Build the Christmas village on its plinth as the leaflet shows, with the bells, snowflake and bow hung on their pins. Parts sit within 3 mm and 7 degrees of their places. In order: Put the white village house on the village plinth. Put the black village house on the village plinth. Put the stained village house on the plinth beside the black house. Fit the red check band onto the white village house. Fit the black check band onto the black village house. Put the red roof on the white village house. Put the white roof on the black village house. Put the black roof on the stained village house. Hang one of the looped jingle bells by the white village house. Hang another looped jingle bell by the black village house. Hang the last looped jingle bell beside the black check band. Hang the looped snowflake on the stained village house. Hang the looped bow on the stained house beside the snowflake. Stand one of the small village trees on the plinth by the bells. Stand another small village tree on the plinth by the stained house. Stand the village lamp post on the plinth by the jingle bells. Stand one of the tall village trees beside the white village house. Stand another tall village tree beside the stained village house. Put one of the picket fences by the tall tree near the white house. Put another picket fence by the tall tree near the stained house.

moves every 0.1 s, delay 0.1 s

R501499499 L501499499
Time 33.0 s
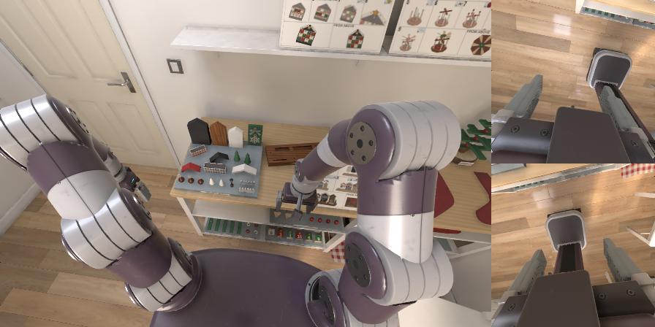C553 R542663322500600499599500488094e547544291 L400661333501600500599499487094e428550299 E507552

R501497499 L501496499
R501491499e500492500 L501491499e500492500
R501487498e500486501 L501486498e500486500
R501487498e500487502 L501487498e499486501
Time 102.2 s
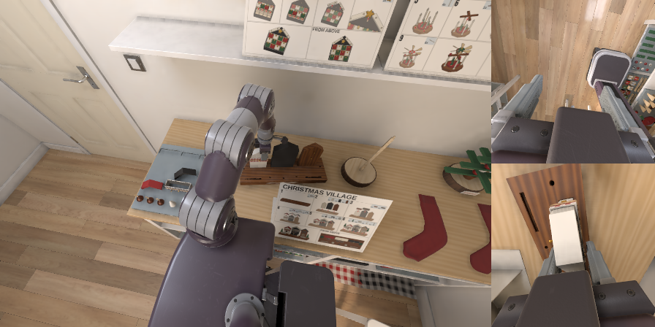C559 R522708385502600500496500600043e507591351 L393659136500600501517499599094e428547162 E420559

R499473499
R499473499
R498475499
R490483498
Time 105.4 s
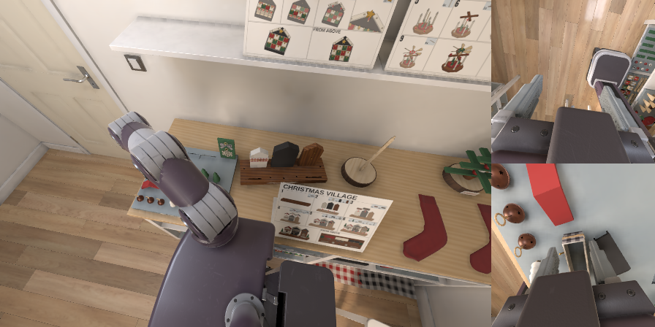C559 R403723353500600500516500599051e425601333 L393659136500600501517499599094e428547162 E420559

hold
R501499500
R502499500
hold
hold
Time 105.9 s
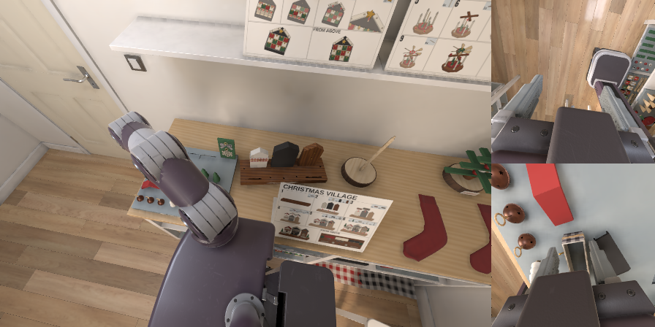C559 R404723353500600500516500599051e426601333 L393659136500600501517499599094e428547162 E420559

hold
R502506500
R502513501499500499500
R502516501
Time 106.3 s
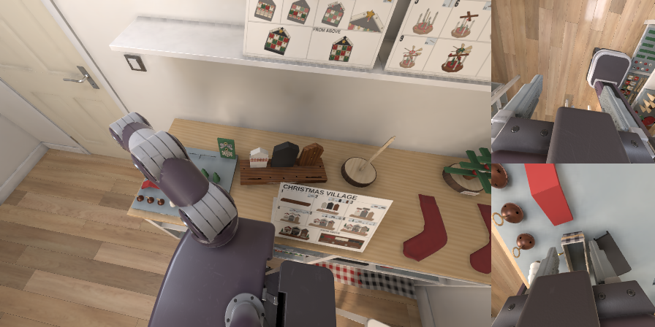C559 R404724353500600500516500599051e425602334 L393659136500600501517499599094e428547162 E420559

R501514500
R501512500
R500510500
R501506500
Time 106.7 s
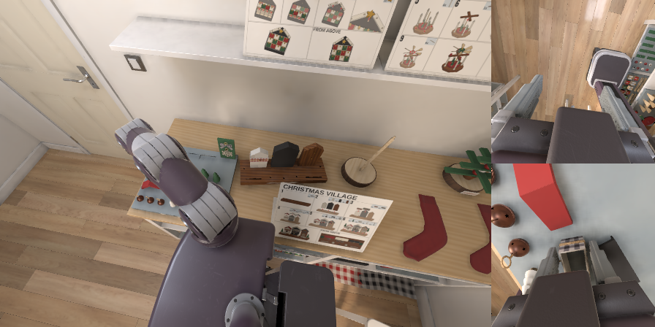C559 R404731354501600499516501599051e425609334 L393659136500600501517499599094e428547162 E420559

hold
hold
R501499500501500500484
hold
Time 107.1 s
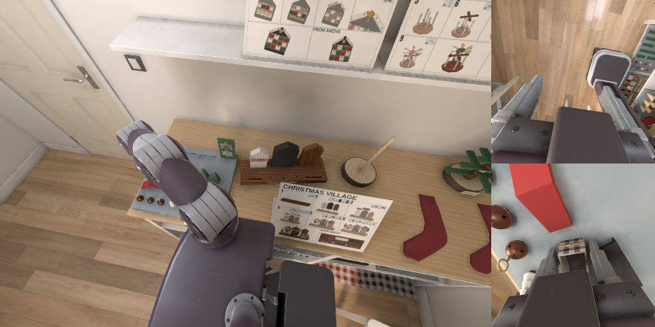C559 R404732354501600499516501599050e425610334 L393659136500600501517499599094e428547162 E420559

R500499499500500500500
hold
hold
hold
R503491501
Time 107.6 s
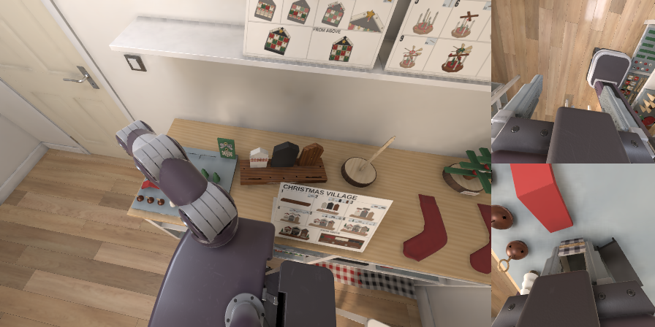C559 R404732353501600499516500599037e425610334 L393659136500600501517499599094e428547162 E420559

R507481501
R515472502
R524467504
R531461505
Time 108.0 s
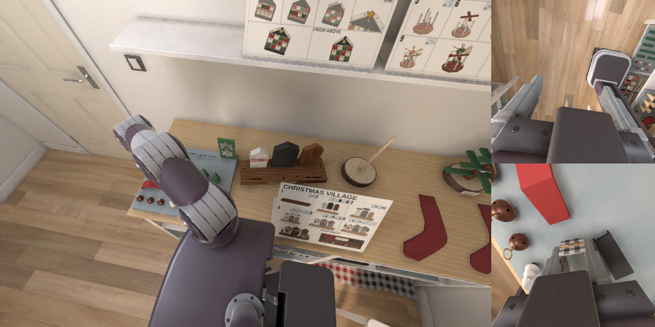C559 R407725354501600500516500599037e427603335 L393659136500600501517499599094e429547162 E420559

R535456506
R537454507
R538455507
R538455507
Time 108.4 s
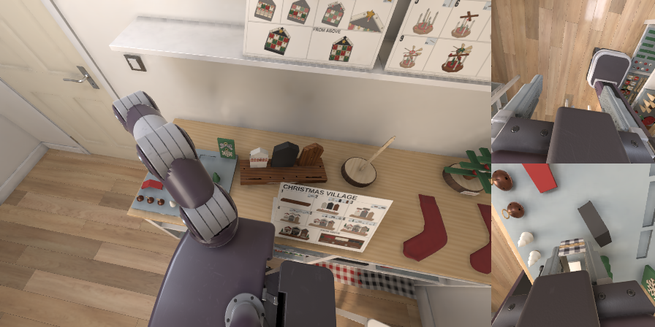C559 R420708357500600500516500599037e436585337 L393659136500600501517499599094e428547162 E420559

R538455506
R539456506
R542458507500500499500
R546463509500499499500
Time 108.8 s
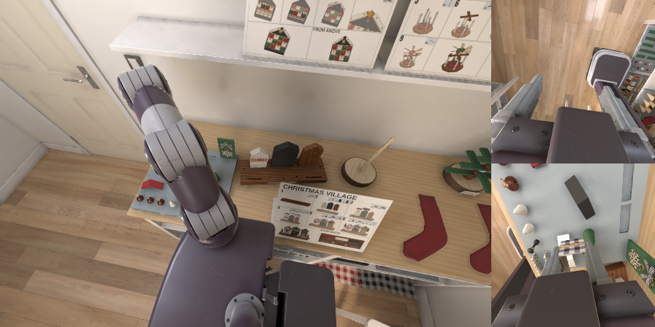C559 R435689360500600500516500599037e450568335 L393659136500600501517499599094e428547162 E420559

R550469510500498499500
R553477511501498499500
R556484512501498499500
R558491512502497499500
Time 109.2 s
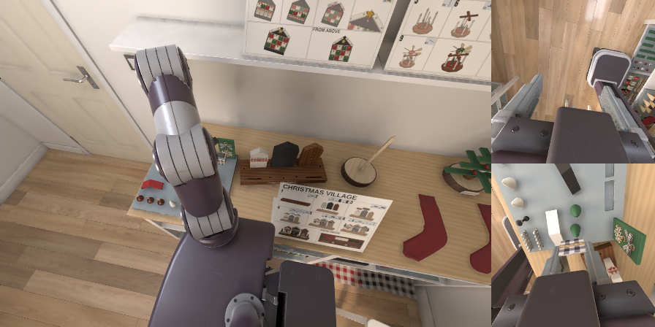C559 R454676364499600501514499599037e464557332 L393659136500600501517499599094e428547162 E420559

R559497513502497498500
R559501513502496498500
R559502514503496498500
R559503514504496498500
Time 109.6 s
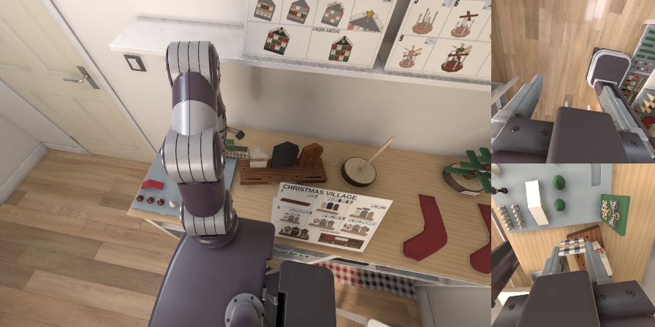C559 R480675370499600504509496600037e482556334 L393659136500600501517499599094e428547162 E420559

R559502513504497498500
R559502513503497499500
R559502513503496499500
R558503513504496499500
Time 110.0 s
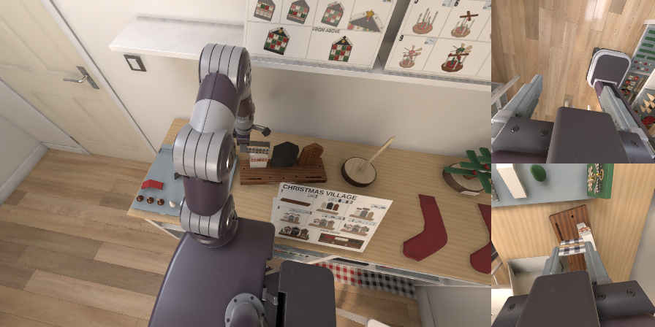C559 R501676375499600508505492600037e493559335 L393659136500600501517499599094e428547162 E420559

R558502513505497498500
R556502513504497498500
R551502512504497499500
R541503509504497499500
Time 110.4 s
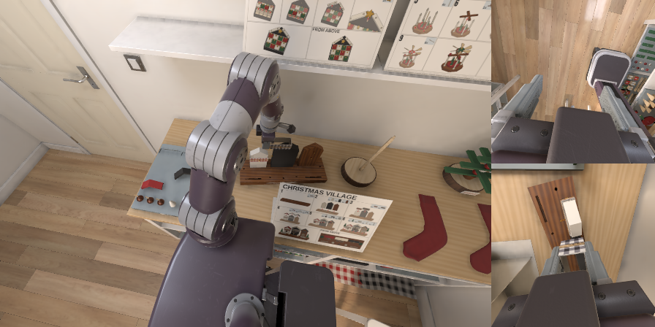C559 R524677381499599513499487599037e506564336 L393659136500600501517499599094e428547162 E420559

R529504506503498499500
R516503504
hold
hold
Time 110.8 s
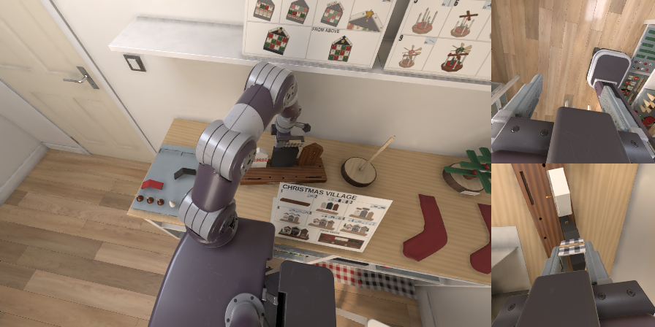C559 R537679384498599517496483598037e513568336 L393658136500600501517499599094e427547162 E420559

hold
hold
hold
hold
R499499499
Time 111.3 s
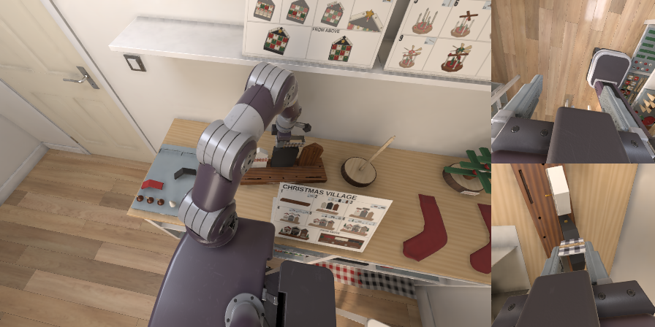C559 R537679384499599517496483598037e513569336 L393659136500600501517499599094e427547162 E420559

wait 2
R499499500
hold
R499501500
R499503501
R499504502500499500500
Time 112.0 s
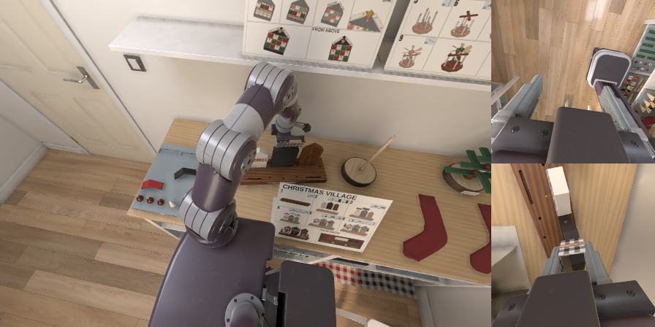C559 R537679384499599517496483598037e513569336 L393659136500600501517499599094e428547162 E420559

R500504502
R500504502
R499503502
R499503501497500500500
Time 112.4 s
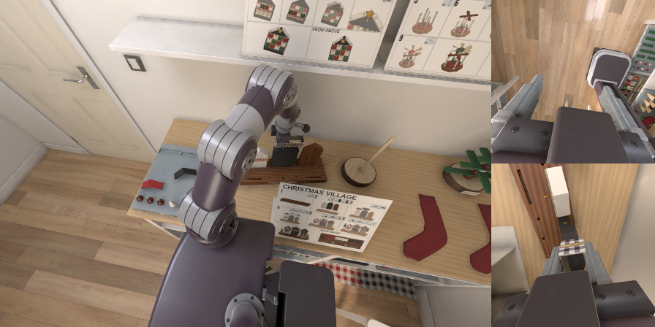C559 R537681385499599517495483598037e513570337 L393659136500600501517499599094e428547162 E420559

R499502501494500500500
R500503501491500499500
R500503501490500499500
R500502500491500499500
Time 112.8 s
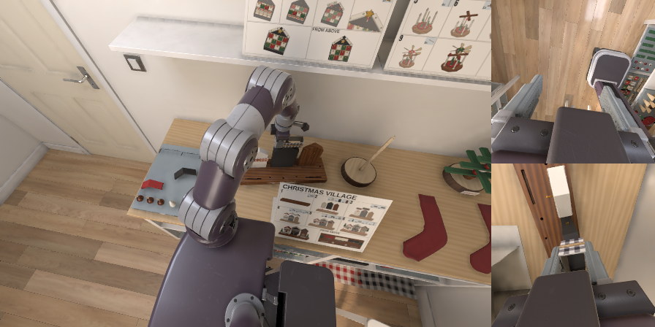C559 R537682386499600509495490599037e513573340 L393659136500600501517499599094e428547162 E420559

R499501500495500500500
R499500500498500500500
R499499500499500500500
hold
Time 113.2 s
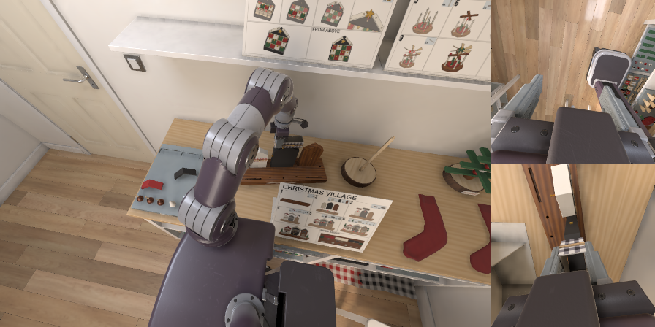C559 R537683386500600500495499600037e513576342 L393659136500600501517499599094e428547162 E420559

hold
hold
R500506499
R500513499
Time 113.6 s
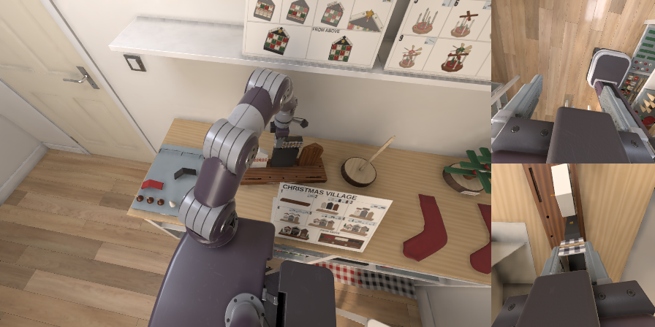C559 R537683386500600500495500600037e513576343 L393659136500600501517499599094e428547162 E420559

R500518499
R499519500
R499520500
R500519500
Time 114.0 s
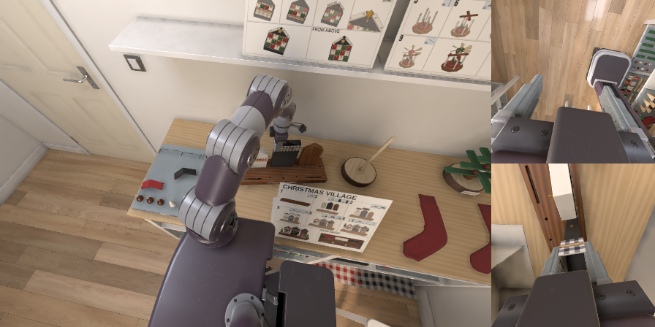C559 R536691386499600500495500600037e514581345 L393659136500600501517499599094e427547162 E420559

R500519499
R500519499
R500519500
R500518500
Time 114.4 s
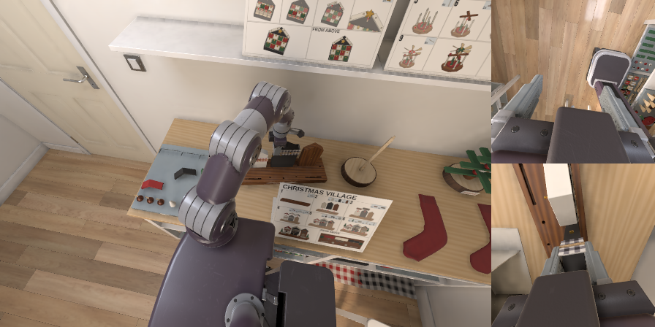C559 R537700386499600500495500600037e515587347 L393659136500600501517499599094e428547162 E420559

R500515500
R500511499
R500506500
hold
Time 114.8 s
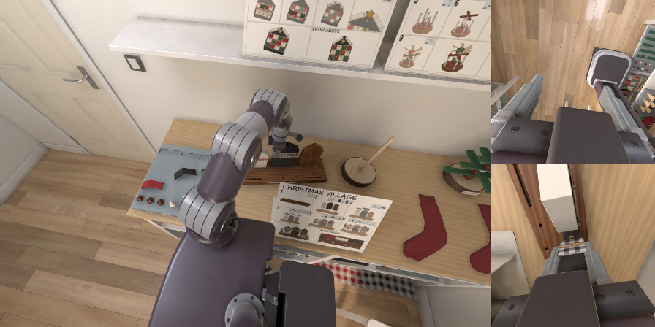C559 R537706386500600500495500600038e516593348 L393659136500600501517499599094e428547162 E420559

hold
hold
R500499499500500500509
hold
hold
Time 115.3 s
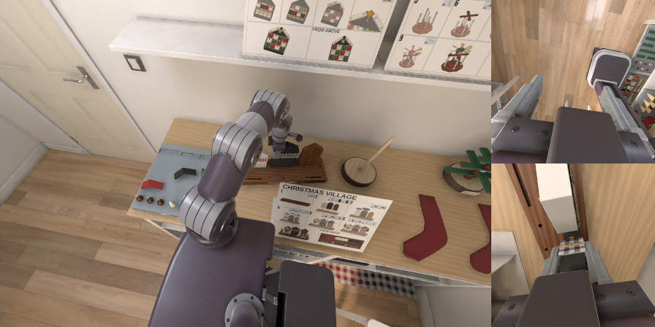C559 R537706386500600500496500600046e516593348 L393659136500600501517499599094e428547162 E420559

hold
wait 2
R499490500
R499480500
R499474499
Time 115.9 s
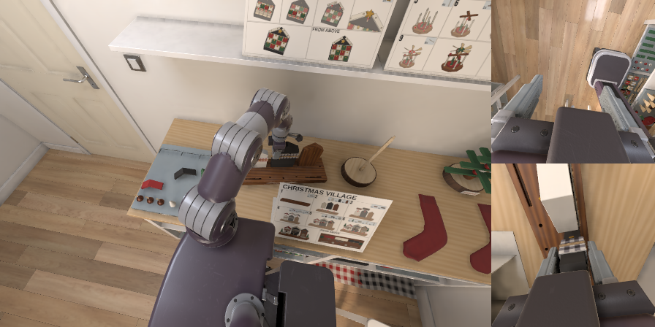C559 R537705386499600500496500600046e515592347 L393659136500600501517499599094e427547162 E420559

R499474499
R500474499
R499474499500500500500
R498474500
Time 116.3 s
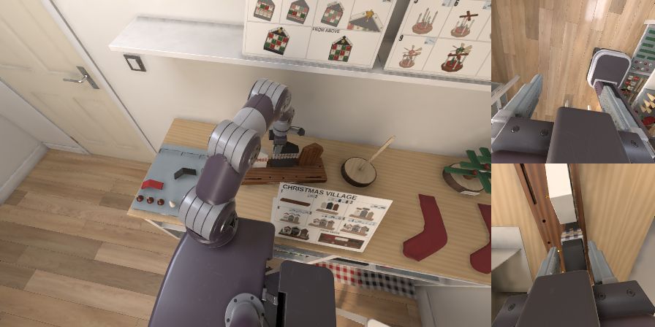C559 R536694386500600500495500600046e514584346 L393659136500600501517499599094e428547162 E420559

R495475499
R486483498
R474491496500501500500
R459497494
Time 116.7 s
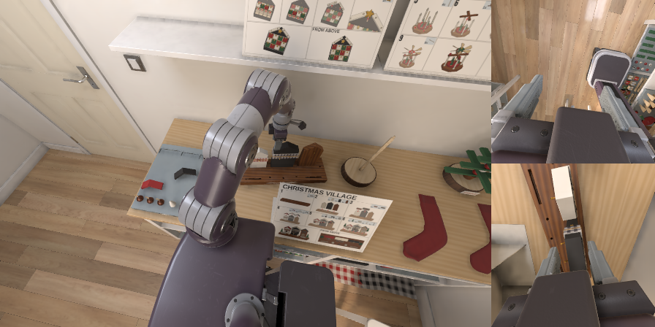C559 R534685386500600501495499600046e511576343 L393659136500600501517499599094e427547162 E420559

R449499493500501500500
R443499493499501501500
R442499493499502501500
R442499493
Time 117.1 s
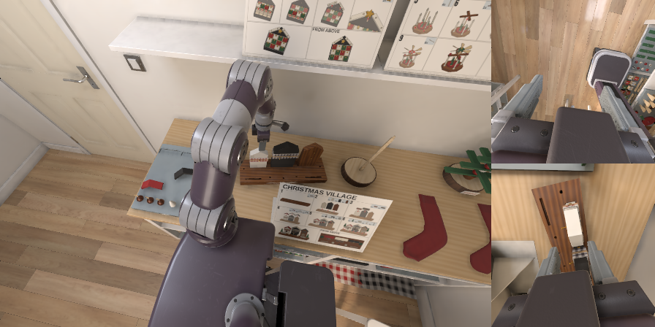C559 R515684383500600500497500600046e501570343 L393659136500600501517499599094e428547162 E420559

R442499492500501501500
R442499492500501501500
R442499492500502501500
R442500493
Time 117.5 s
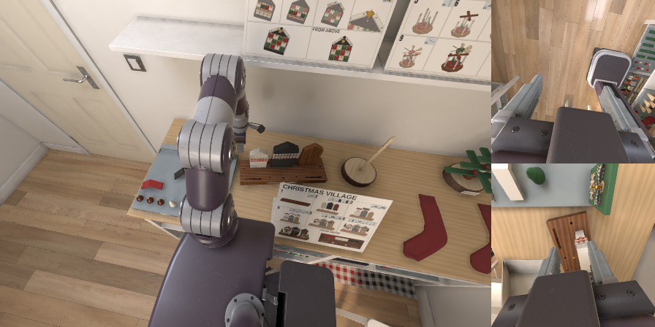C559 R491684380501600500499500600046e486567343 L393659136500600501517499599094e428547162 E420559

R442501493500501501500
R442503491500501501500
R442506490
R443509489500501501500
